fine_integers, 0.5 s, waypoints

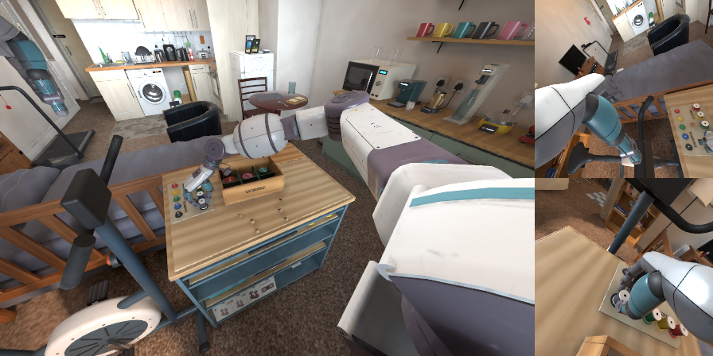R 742 -252 52, 3 -1 -100, 38 93 1, 19, tips 22 37 153, 33 77 154, 9 76 154. L 831 -41 491, 0 0 -100, -100 0 0, 119, tips 22 14 152, 30 -130 154, 6 -130 154. Camera 179 -62 620, 52 -56 -64, -73 -68 0
74161,-25246,5230,5971,30512,11,1876,2166,3747,15301,3327,7679,15444,852,7646,15427,83112,-4107,49136,-22214,22177,-47,11900,2154,1353,15195,2991,-12962,15359,582,-13014,15447

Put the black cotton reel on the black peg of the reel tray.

74154,-25251,5229,5969,30514,11,2311,2143,3588,15310,3347,7959,15451,852,7924,15436,83117,-4127,49127,-22216,22176,-45,11900,2154,1353,15194,2991,-12962,15359,582,-13014,15447
